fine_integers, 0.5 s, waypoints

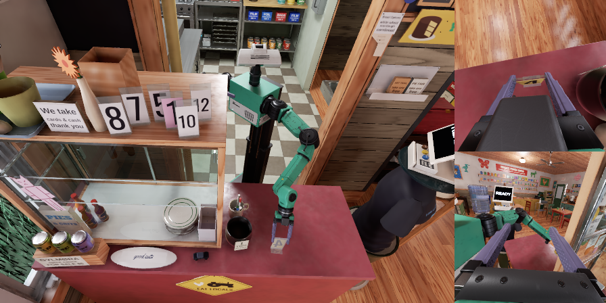R 316 57 1457, -26 97 -3, 97 26 0, 80. L 492 612 1041, 43 35 -83, 63 -78 0, 59. Camera 1026 749 2107, -51 -48 -71, -72 70 4
31585,5650,145671,-10310,-13430,-10024,7972,49181,61171,104111,-26728,-9436,-8086,5876

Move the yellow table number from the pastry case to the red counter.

31517,5622,145687,-10290,-13429,-10021,8000,49703,61769,101169,-26476,-9777,-8114,4882
